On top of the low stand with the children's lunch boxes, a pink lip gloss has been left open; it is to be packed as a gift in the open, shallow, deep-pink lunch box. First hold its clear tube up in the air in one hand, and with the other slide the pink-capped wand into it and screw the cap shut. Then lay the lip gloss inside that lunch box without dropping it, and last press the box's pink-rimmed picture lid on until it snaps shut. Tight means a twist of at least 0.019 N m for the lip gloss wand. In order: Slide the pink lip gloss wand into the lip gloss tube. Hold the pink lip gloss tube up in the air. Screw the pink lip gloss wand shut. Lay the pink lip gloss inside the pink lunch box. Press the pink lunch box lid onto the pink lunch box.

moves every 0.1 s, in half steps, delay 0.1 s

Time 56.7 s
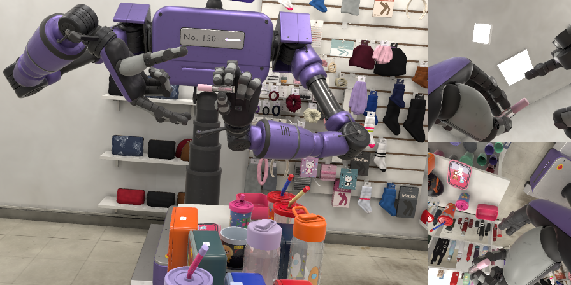C512 R476521548598501483505595531168t527481716i542683718m511683720r483571615l463569604e331527637 L506520545483489402498599490014t526439717i541399718m511399719r482425598l461427589e634569651

hold
hold
hold
hold
hold
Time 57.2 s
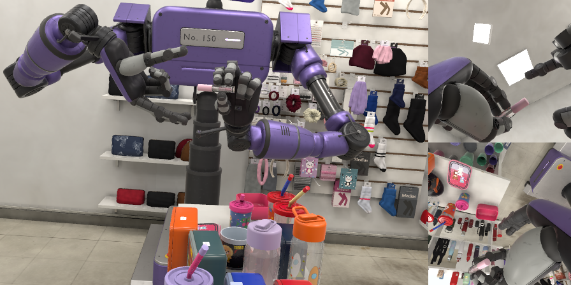C512 R476521548598501483505595531168t527481716i542683718m511683720r483571615l463569604e331527637 L506520545483489402498599490014t526439717i541399718m511399719r482425598l461427589e634569651

R499498502499500502500t500505502i500498501m500499500
R492496497493498507500t500514501i500487501m500491499 L506500502508500499500
R483494490484498516500t500516501i500485501m500488500 L512504504517502497500
R473492486474498526500t499512500i500489500m500488500 L519508508525504493500
R468492479468498534500t499512500i500489500m500487500 L525512510530504492500e543480512
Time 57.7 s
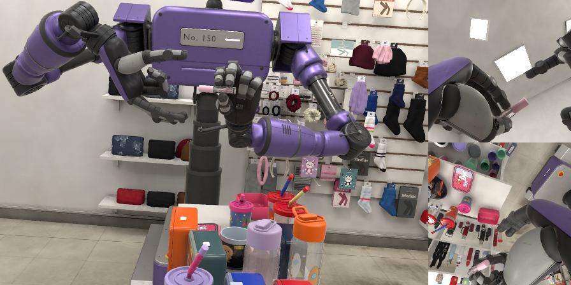C512 R474521547599505483499597525152t527495718i542670720m511675719r483571615l463569604e330525636 L507521545483496402499600496014t526439717i541399718m511399719r482425598l461427589e637569652

R470492476466496537500t500513500i500488500m500488500 L527512510533504492500e544474507
R475494477466494537500t500513500i500489500m500488500 L526512509533504492500e542472503
R479498478468492538500t500512500i500489500m500488500 L526514509533504492500e540468496
R483496476468490538500t500504500i500490500m500488500 L526512509533504492500e537462490
R488498476469488537500t500503500i500496500m500495500 L524510508535504493500e533458485
